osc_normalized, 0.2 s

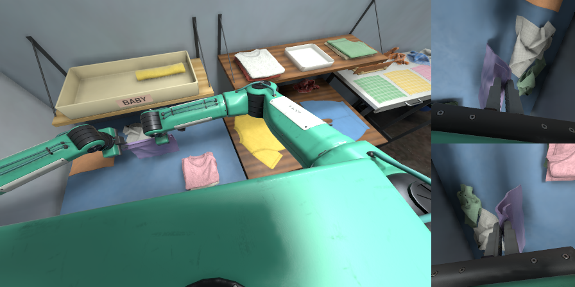R 539 160 226, 39 8 -92, -91 -8 -40, 5. L 520 345 227, 41 -2 -91, 91 10 41, 8. Base. Camera 121 -9 807, 49 -9 -87, -18 -98 0

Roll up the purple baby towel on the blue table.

[-0.135, 0.163, 0.006, -0.003, 0.062, 0.000, 0.91, -0.134, 0.159, 0.003, -0.010, 0.066, -0.001, 0.89, 0.000, 0.000, 0.000]
